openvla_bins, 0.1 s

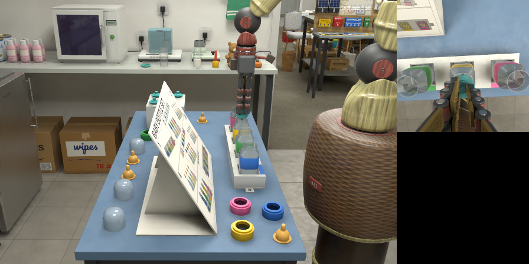R 148 -83 1275, -1 92 38, 0 -38 92, 10. Base. Camera 578, 1 -92 -39

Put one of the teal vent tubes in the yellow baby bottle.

128 130 129 128 128 128 0 128 128 128
